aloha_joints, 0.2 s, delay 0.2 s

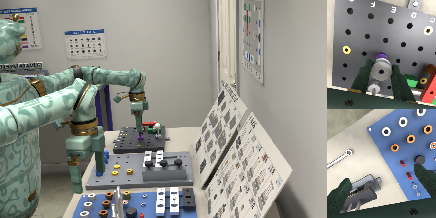R joints 124 53 -100 114 144 -114 107, 447 -238 167, -1 0 -100, 17 99 0, 110. L joints 109 84 -100 104 124 -107 60, 426 483 60, 0 0 -100, -11 99 0, 33. Torso joints 271. Base. Camera 785 -1147 599, -15 95 -27, 99 14 -6
[1.904, 1.472, -1.752, 1.807, 2.171, -1.864, 1.040, 0.30, 2.162, 0.925, -1.740, 1.984, 2.517, -1.983, 1.871, 1.00, 0.271, 0.000, 0.000, 0.000]

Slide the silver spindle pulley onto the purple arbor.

[1.897, 1.470, -1.754, 1.803, 2.164, -1.853, 1.033, 0.00, 2.162, 0.925, -1.740, 1.984, 2.517, -1.983, 1.871, 1.00, 0.271, 0.000, 0.000, 0.000]
